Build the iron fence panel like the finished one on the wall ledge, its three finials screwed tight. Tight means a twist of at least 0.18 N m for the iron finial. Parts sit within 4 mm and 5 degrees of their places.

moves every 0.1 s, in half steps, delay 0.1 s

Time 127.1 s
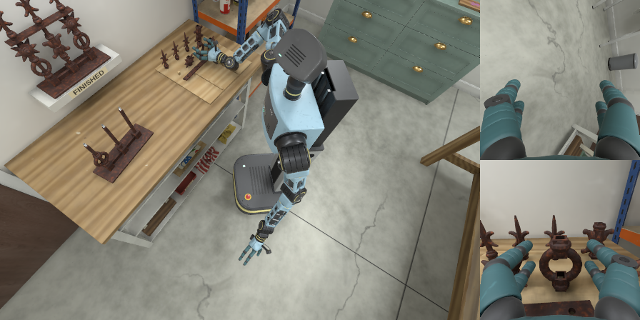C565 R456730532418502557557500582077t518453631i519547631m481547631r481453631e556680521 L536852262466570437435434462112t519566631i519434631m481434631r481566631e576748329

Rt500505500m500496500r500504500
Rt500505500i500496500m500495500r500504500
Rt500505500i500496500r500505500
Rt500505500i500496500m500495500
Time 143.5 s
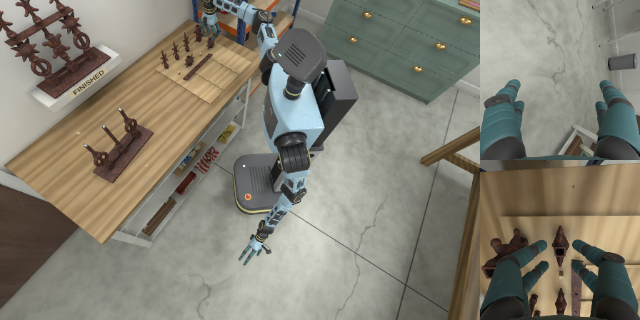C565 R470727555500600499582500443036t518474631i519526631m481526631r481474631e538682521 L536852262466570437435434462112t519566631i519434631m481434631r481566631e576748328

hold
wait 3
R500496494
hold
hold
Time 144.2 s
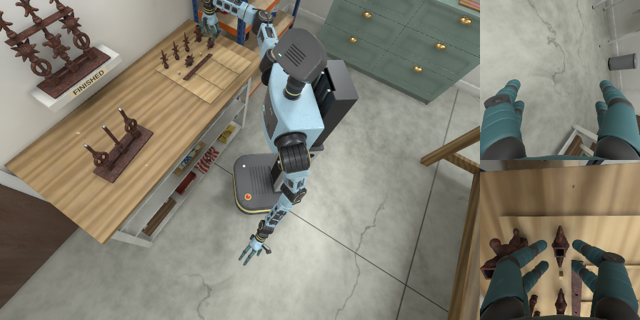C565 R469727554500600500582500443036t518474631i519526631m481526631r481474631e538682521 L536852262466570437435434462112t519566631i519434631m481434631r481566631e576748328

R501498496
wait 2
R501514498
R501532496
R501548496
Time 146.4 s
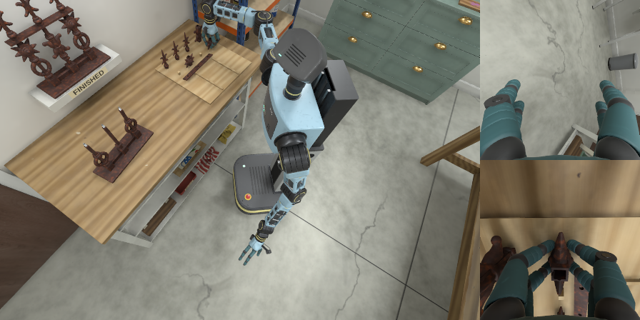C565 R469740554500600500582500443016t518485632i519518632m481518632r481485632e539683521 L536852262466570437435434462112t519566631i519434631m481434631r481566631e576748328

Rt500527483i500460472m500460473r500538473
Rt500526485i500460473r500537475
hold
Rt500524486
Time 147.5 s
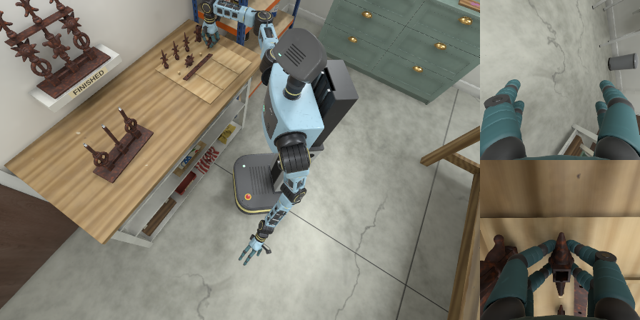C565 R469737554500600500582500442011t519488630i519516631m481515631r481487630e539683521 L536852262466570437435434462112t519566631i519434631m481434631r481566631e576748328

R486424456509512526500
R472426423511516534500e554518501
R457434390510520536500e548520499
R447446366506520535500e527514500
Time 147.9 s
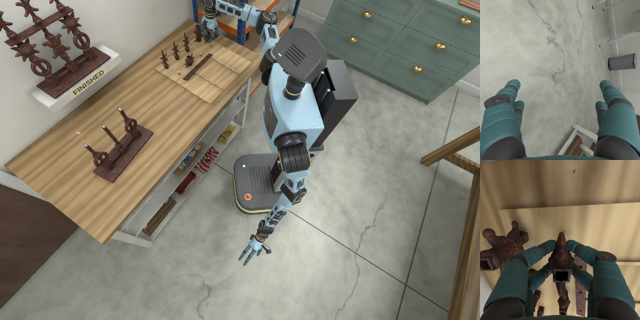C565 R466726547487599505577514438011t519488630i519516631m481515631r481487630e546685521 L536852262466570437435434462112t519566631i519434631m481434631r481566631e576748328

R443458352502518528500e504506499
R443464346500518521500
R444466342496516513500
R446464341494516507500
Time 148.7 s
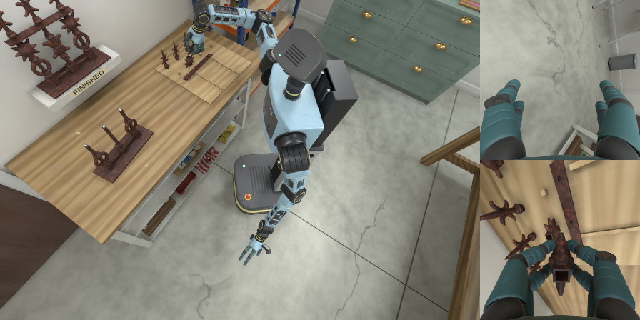C565 R448713501473596509560524424011t519488630i519516631m481515631r481487630e530679520 L536852262466570437435434462112t519566631i519434631m481434631r481566631e576748328

R463432348485518479500e377444450
R466426351484518475500e377438435
R472420359485518473500
R478420369487518473500
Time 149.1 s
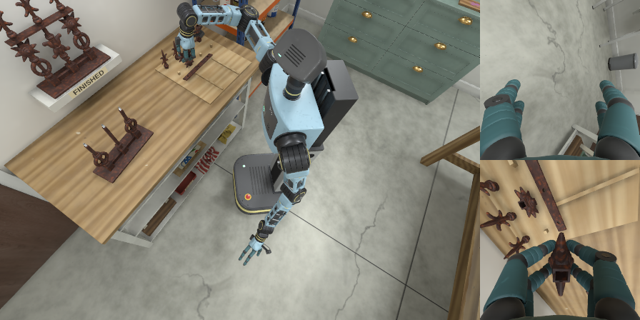C565 R442703477485599504554512417011t519488630i519516631m481515631r481487630e511670511 L536852262466570437435434462112t519566631i519434631m481434631r481566631e576748329

R486430392488514476500
R491446416491512481500
R494466448
hold
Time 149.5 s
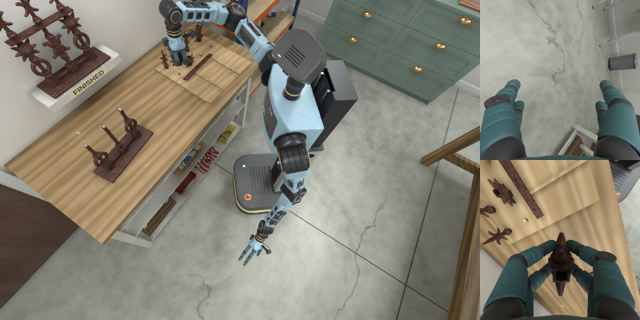C565 R440693461498600499548500412011t519488630i519516631m481515631r481487630e500664500 L536853262466570437435434462112t519566631i519434631m481434631r481566631e577748329

hold
R502496499498500499500i501461472m501462473r501536475
Ri501461472m501462473r501536476
Ri501461473m501462473r501536476
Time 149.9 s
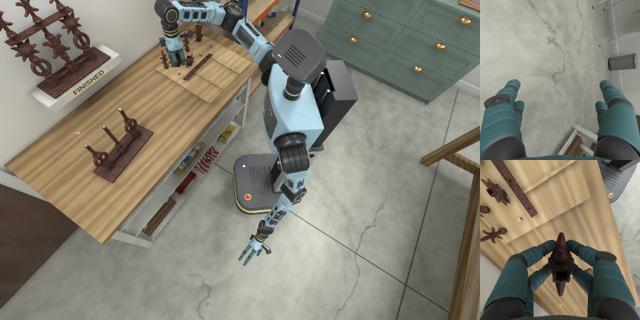C565 R439692459500600498547499412011t519488630i519515631m481515631r481487630e499664499 L536852262466570437435434462112t519566631i519434631m481434631r481566631e577748329

hold
R502492499e501490498 L500494500e498494499
R502482499e501480498 L500484500e498482499
R502466499e501466498 L502470501e498468499
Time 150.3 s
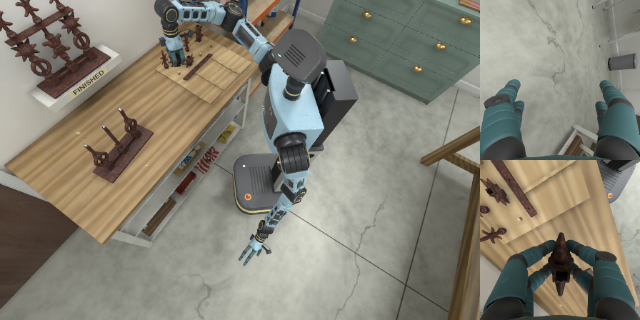C565 R439691459500600498547498412011t519488630i519515631m481515631r481487630e499663499 L536852262466570437435434462112t519566631i519434631m481434631r481566631e577747329

R502452501e499454498 L502456501e500456500
R502438501e499444498 L502442501e504448509
R502430501e497440495 L500432500e507444519
R504432499t499523488i501461473m501462473r501536476e497440497 L500434500e504444516
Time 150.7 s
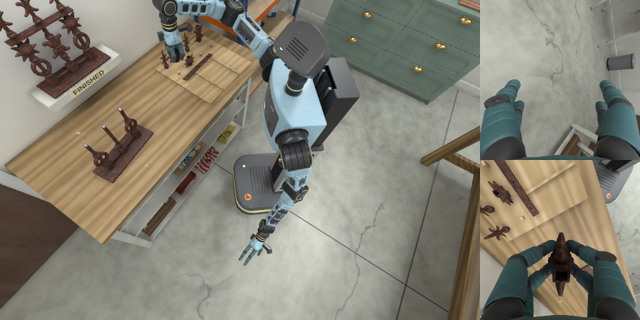C565 R439683459500600498547498412011t519488630i519515631m481515631r481487630e499655499 L536844262466570437435434462112t519566631i519434631m481434631r481566631e577740330

R504436499i501461473m501462473r501536476e499442498 L500438500e502444509
R502440499i501461473m501462473r501536476e499442498 L501440498e501444502
R502444499i501461473m501462473r501536476e498444499 L502444501e501444498
R502442499i501461473m501462473r501536476e498444499 L502444501e501444498
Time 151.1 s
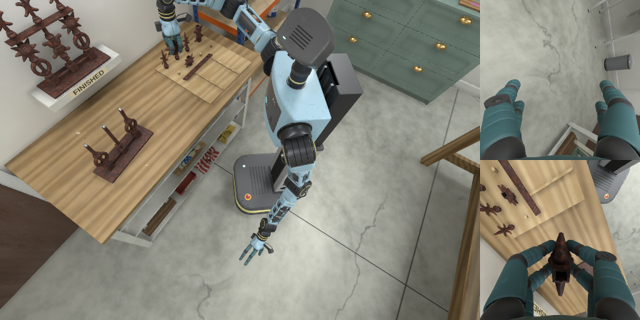C565 R439673459500600498547498412011t519488630i519515631m481515631r481487630e499646499 L536834262466570437435434462112t519566631i519434631m481434631r481566631e578731331

R502440499i501461473m501462473r501536476e498442499 L502442501e500444500
R502438499i501461473m501462473r501536476e499442498 L500442500e499442502
R502442499i501461473m501462473r501536476e498442499 L500444500e498444499
R502442499i501461473m501462473r501536476e500444500 L500444500e498444499
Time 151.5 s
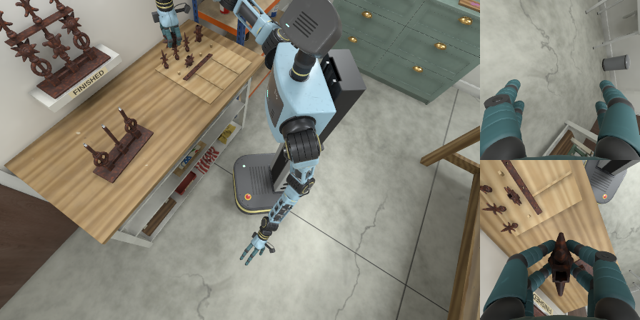C565 R439664459500600498547498412011t519488630i519515631m481515631r481487630e499637499 L536825262466570437435434462112t519566631i519434631m481434631r481566631e578722331

R504444499i501461473m501462473r501536476e500444500 L501444498e499444498
R504442501i501461473m501462473r501536476e500444500 L502446499e499444498
R504442501i501461473m501461473r501536476e498444499 L502444501e498444499
R502440501i501461473m501461473r502536476e499442498 L502444501e498442499
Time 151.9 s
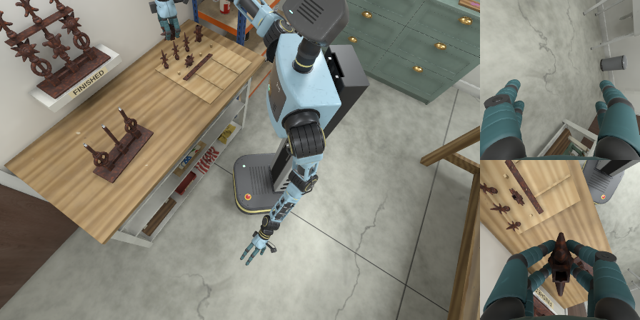C565 R439655459500600498547498412011t519488630i519515631m481515631r481487630e499628499 L536816262466570437435434462112t519566631i519434631m481434631r481566631e578713331

R502440499i501461473m501461473r502536476e499442498 L500442500e498442499
R502442499i501461472m501461472r502536476e498442499 L500444500e499442496
R502450499i501461472m501461472r502536476e500444500 L501450498e496442486
R502460499i501461472m501461472r502536476e501454502 L502462499e491450481
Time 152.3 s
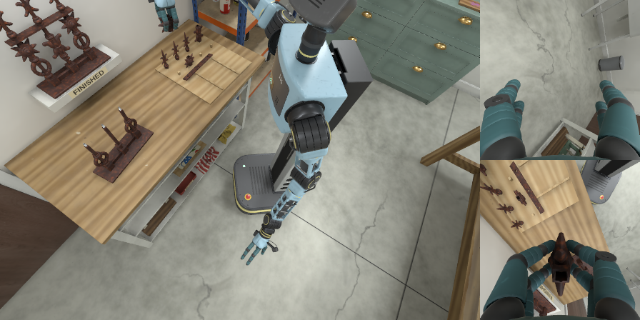C565 R439647459500600498547498412011t519488630i519515631m481515631r481487630e499619499 L536808262466570437435434462112t519566631i519434631m481434631r481566631e577704330

Ri502461473m502461473r502536476e501470502 L502476499e492468485
Ri502461473m502461473r502536476
Ri502461473m502461473r502536476
Ri502461472m502461472r502536476
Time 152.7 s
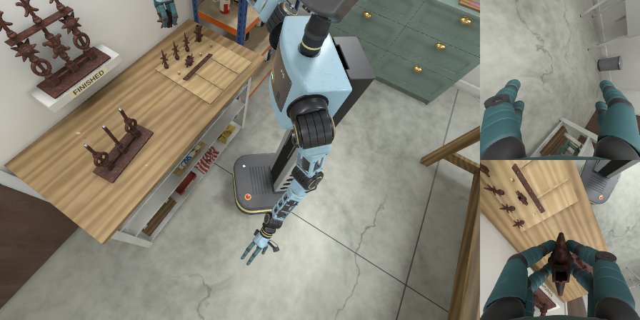C565 R439644459500600498547498412011t519488630i519515631m481515631r481487630e499616500 L536805262466570437435434462112t519566631i519434631m481434631r481566631e576700329

Rt499523488i502461472m502461472r502536476
Ri502461472m502461472r502536476
Ri502461472m502461472r502536476
Ri502461472m502461472r502536476
Ri502461472m502461472r502536476 B501499505
Ri502461472m502461472r502536476 B502497516
Ri502461472m502461472r502536476 B504495529
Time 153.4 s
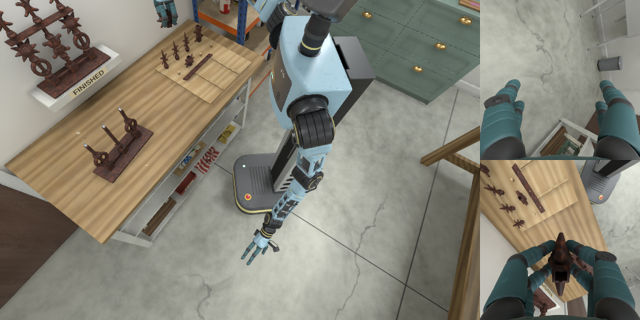C565 R438644457500600498548498412011t519488630i519515631m481515631r481487630e496616499 L537805262467570437435434461112t519566631i519434631m481434631r481566631e577700329

Ri502461472m502461472r502536476 B505493541
Ri502461472m502461472r502536476 B507491552
Ri502461472m502461472r502536476 B508490562
R504496501i502461472m502461472r502536476 B509489569
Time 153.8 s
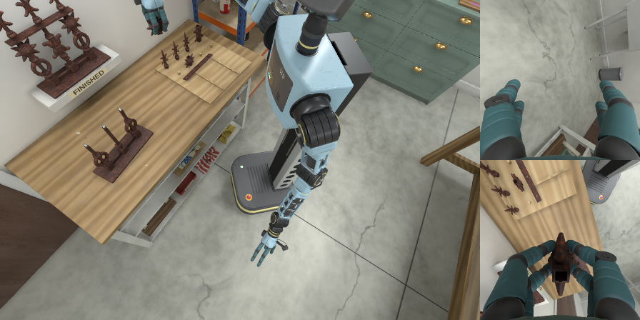C565 R428644442500600498559498419011t519488630i519515631m481515631r481487630e479616490 L552805262476570433441434453112t519566631i519434631m481434631r481566631e584700334

Ri502461472m502461472r502536476 B509488573
Ri502461472m502461472r502536476 B510487576
Ri502461472m502461472r502536476 B510487577
Ri502461472m502461472r502536476 B510487574
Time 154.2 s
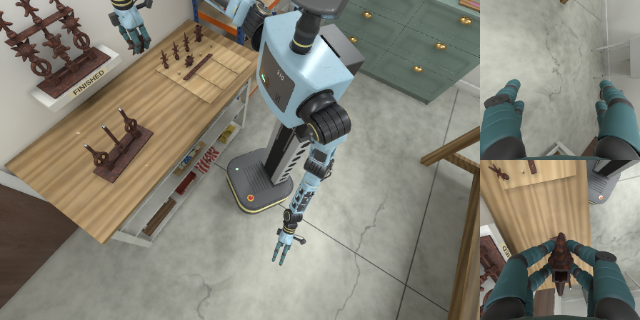C565 R417644414500600498576498435011t519488630i519515631m481515631r481487630e455616472 L578805266491570429453434441112t519566631i519434631m481434631r481566631e593700344

Ri502461472m502461472r502536476 B509488569
Ri502461472m502461472r502536476 B509490563
Ri502461472m502461472r502536476 B507491555
Ri502461472m502461472r502536476 B506492544
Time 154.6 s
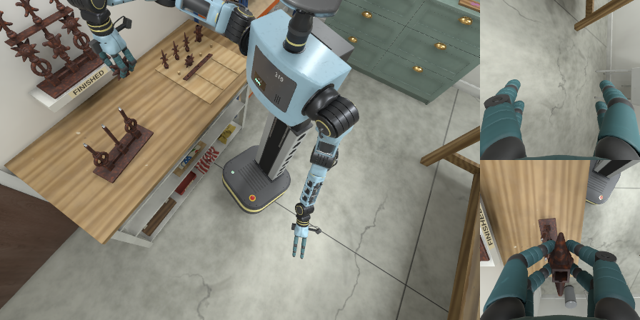C565 R411644388501600498587498451011t519488630i519515631m481515631r481487630e438616452 L599804274505570429466434433112t519566631i519434631m481434631r481566631e598700353

Ri502461472m502461472r502536476 B504494532
Ri502461472m502461472r502536476 B502497519
Ri502461472m502461471r502536476 L502500501
Ri502461472m502461471r502536476
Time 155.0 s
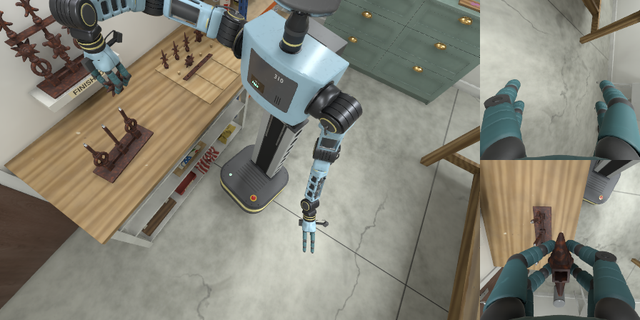C565 R411644376501600498591498459011t519488630i519515631m481515631r481487630e434616445 L607805279511570429472434430112t519566631i519434631m481434631r481566631e599700357

Ri502461472m502461472r502536476
Ri502461472m502461472r502536476
Ri502461472m502461472r502536476
Rt499523489i502461472m502461472r502536476
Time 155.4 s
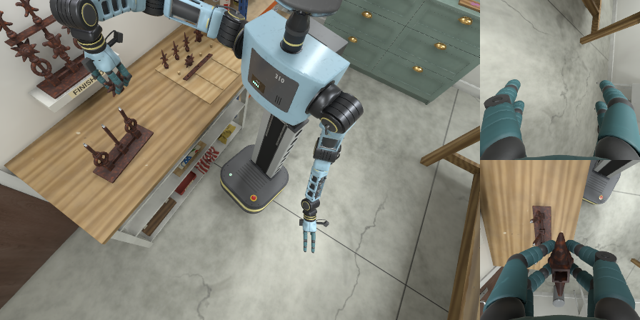C565 R411644376501600498591498459011t519488630i519515631m481515630r481487630e434616445 L608805279511570429472434430112t519566631i519434631m481434631r481566631e599700356

Ri502461472m502461472r502536476
Ri502461472m502461472r502536476
Rt499523488i502461472m502461472r502536476
Ri502461473m502461472r502536476
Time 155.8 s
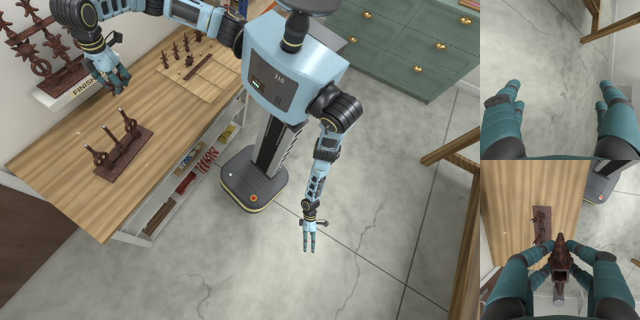C565 R411644376501600498591498459011t518487631i519515630m481515630r481487630e434616445 L608805279511570429472434430112t519566631i519434631m481434631r481566631e599700356

Ri502461473m502461472r502536476
Ri502461473m502461472r502536476
Ri502461472m502461472r502536476
Ri502461472m502461471r502536476
R498508506496500505500i502461472m502461471r502536476
R488524513492500512500i502461473m502461472r502536476
R472548525487500523500i502461473m502461472r502536476
R457572540482502532500i502461473m502461472r502536476
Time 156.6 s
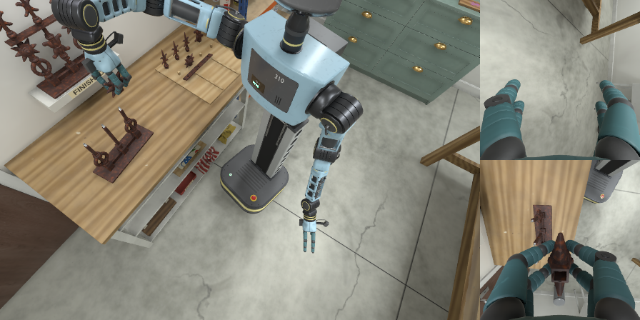C565 R410646377497600496591501458011t518487631i519515630m481515630r481487630e434618449 L608805279511570429472434430112t519566631i519434631m481434631r481566631e599700356

R441590552482502532500i502461473m502461472r502536476
R428598560486502527500i502461473m502461472r502536476
R422602561496500507500i502461473m502461472r502536476
R423606557508500486500i502461473m502461472r502536476
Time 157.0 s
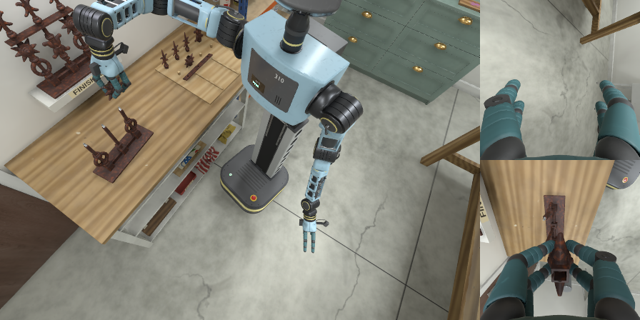C565 R400660384482598487590511457011t518487631i519515630m481515630r481487630e436626462 L608805279511570429472434430112t519566631i519434631m481434631r481566631e599700356

R439604545517500470500i502461473m502461472r502536476
R458598529520500466500i502461473m502461472r502536476e482510453
R479582517517500471500i502461473m502461472r502536476
R491566508i502461472m502461471r502536476
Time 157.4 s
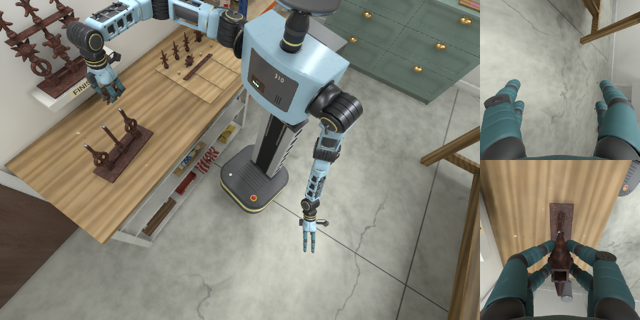C565 R390677391496600495591501458011t518487631i519515630m481515630r481487630e434628457 L607805279511570429471434430112t519566631i519434631m481434631r481566631e599700356

R501542504i502461472m502461471r502536476
R503524503i502461473m502461472r502536476
Ri502461473m502461472r502536476
Ri502461473m502461472r502536476
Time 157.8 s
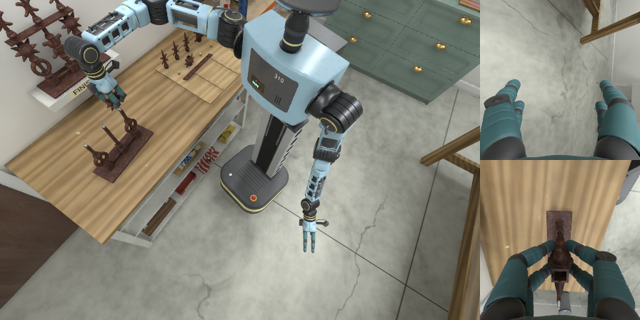C565 R390684392501600498591498458011t518487631i519515630m481515630r481487630e434629455 L607805279511570429472434430112t519566631i519434631m481434631r481566631e599700356

Ri502461473m502461472r502536476
Ri502461472m502461471r502536476
Ri502461472m502461471r502536476
Ri502461473m502461472r502536476
Ri502461473m502461472r502536476
Ri502461472m502461471r502536476
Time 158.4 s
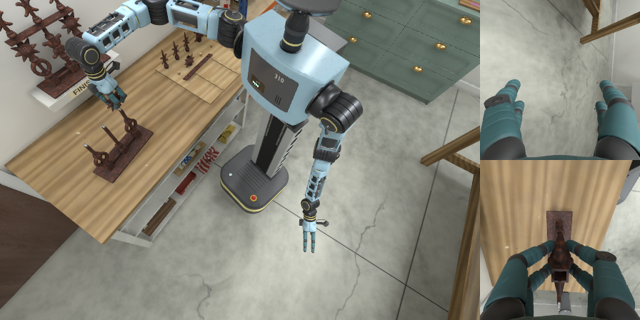C565 R390684392501600498591498458011t518487631i519515630m481515630r481487630e434629455 L607805279511570429472434430112t519566631i519434631m481434631r481566631e599700356

Ri502461472m502461471r502536476
R504496501i502461472m502461471r502536476
Ri502461473m502461472r502536476
Ri502461473m502461472r502536476
Ri502461472m502461471r502536476
Ri502461472m502461471r502536476
Ri502461472m502461471r502536476
Ri502461472m502461471r502536476
R504498501i502461472m502461471r502536476
R506502502503502505500i502461472m502461471r502536476
R506506500502502507500i502461472m502461471r502536476
R506512500502502507500i502461472m502461471r502536476
R506518500501502504500i502461472m502461471r502536476
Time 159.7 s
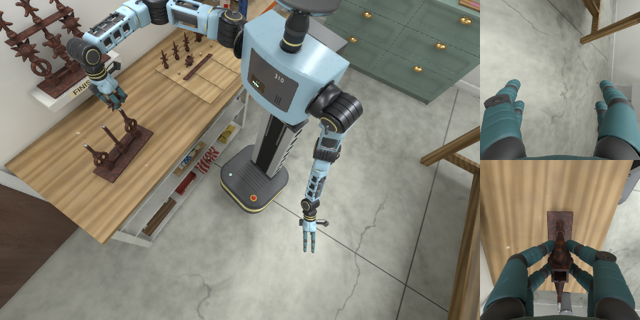C565 R390685392499600499590500457011t518487631i519515630m481515630r481487630e434630456 L607805279511570429472434430112t519566631i519434631m481434631r481566631e599700356

R504522501501502502500i502461472m502461471r502536476
R502524501i502461472m502461471r502536476
R502526501i502461472m502461471r502536476
R504524501i502461472m502461471r502536476
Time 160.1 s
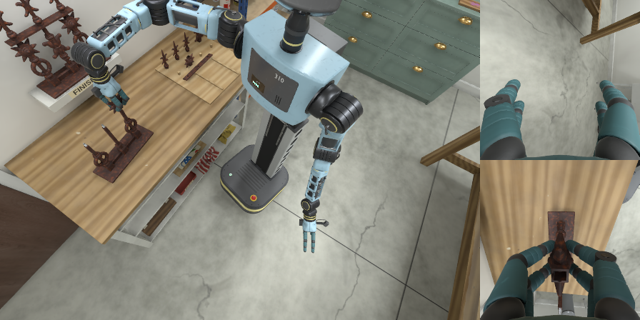C565 R390689392498600500590502456011t518487631i519515630m481515630r481487630e434631456 L607805279511570429472434430112t519566631i519434631m481434631r481566631e599700356

R504516499i502461472m502461471r502536476
Ri502461472m502461471r502536476
Ri502461472m502461471r502536476
Ri502461472m502461471r502536476
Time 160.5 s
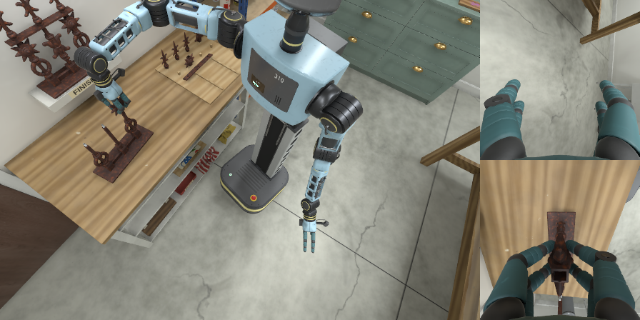C565 R390692392498600500590502456011t518487631i519515630m481515630r481487630e434631456 L607805279511570429472434430112t519566631i519434631m481434631r481566631e599700356

Ri502461472m502461471r502536476
Ri502461472m502461471r502536476
R502502501i502461473m502461471r502536476
R502514501i502461473m502461471r502536476
R502532501i502461472m502461471r502536476
R504548501i502461472m502461471r502536476
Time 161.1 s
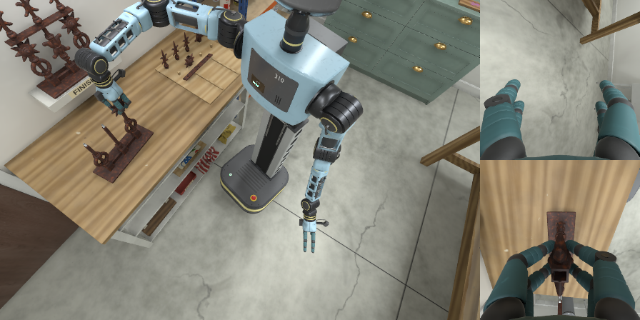C565 R390694392498600500590502456011t518487631i519515630m481515630r481487630e433632456 L607805279511570429472434430112t519566631i519434631m481434631r481566631e599700356

R504558501i502461473m502461471r502536476
R502556501i502461473m502461471r502536476
R501546502i502461473m502461471r502536476
R503536503i502461473m502461471r502536476
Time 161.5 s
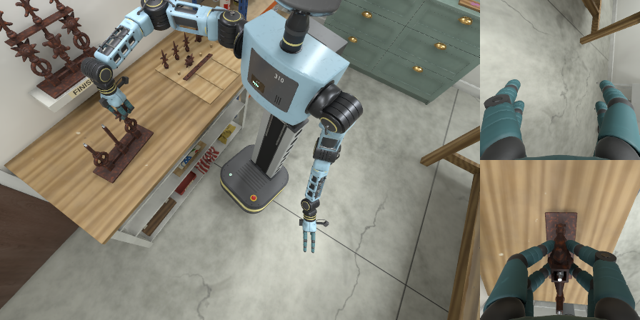C565 R390703392498600500590502456011t518487631i519515630m481515630r481487630e433635455 L607805279511570429472434430112t519566631i519434631m481434631r481566631e599700356

R504528501t500516493i501472485m501472484r501525487
R504518501t500504499i500493498m500493498r500506498
Rt500498500i500502500m500502500r500499500
Rt500497500i500503500m500504500r500497500
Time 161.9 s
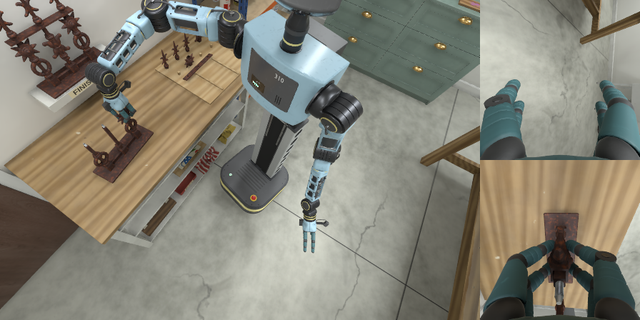C565 R390707392498600500590502456015t519486631i519517631m481516631r481485631e433636454 L607805279511570429472434430112t519566631i519434631m481434631r481566631e599700356

Rt500493500i500506500m500506500r500494500
Rt500487500i500511500m500511500r500489500
Rt500490500i500508500m500508500
Rt500495500i500504500m500504500r500494500
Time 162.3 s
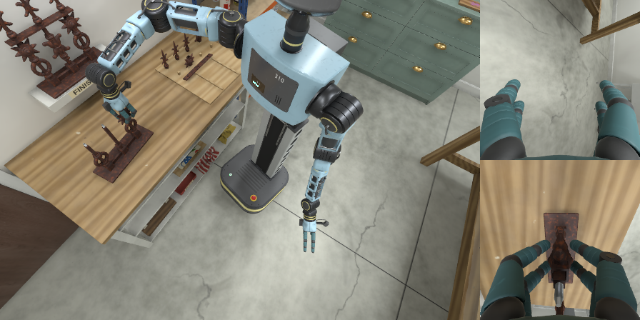C565 R390707392498600500590502456035t519474631i519525631m481526631r481476631e433636454 L608805279511570429472434430112t519566631i519434631m481434631r481566631e599700356

Rr500498500
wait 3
R502478501
R502454501e500484506
R502430501e504476507
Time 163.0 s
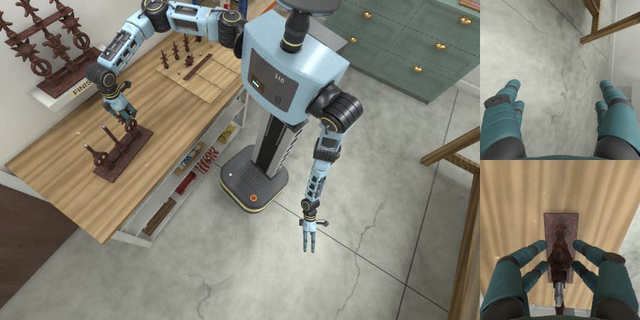C565 R390706392498600500590502456037t519473631i519526631m481526631r481474631e433635455 L607805279511570429472434430112t519566631i519434631m481434631r481566631e599700356

R504416501e502474507
R504412501e503472505
R501412502499506502500
R500424506501520504500
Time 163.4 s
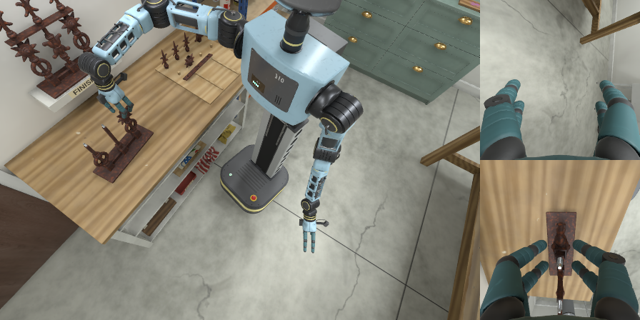C565 R390693392497600500590502456037t519473631i519526631m481526631r481474631e434631456 L608805279511570429472434430112t519566631i519434631m481434631r481566631e599700356

R497438516502538507500
R494450534502552509500
R489458553501560511500
R486464577500566513500
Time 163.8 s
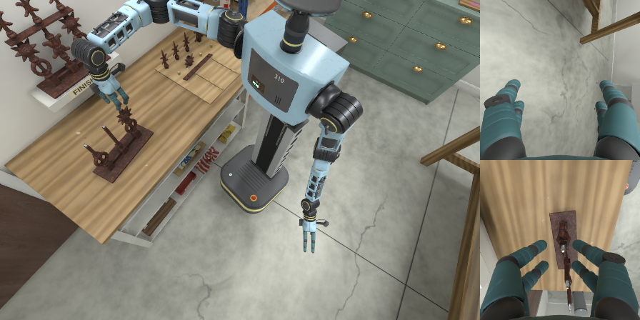C565 R389683395494600501579506439037t519473631i519526631m481526631r481474631e435629460 L608805279511570429472434430112t519566631i519434631m481434631r481566631e599700357

R484468597499568512500
R483474616498568514500
R485480631496568513500
R490484643496568513500
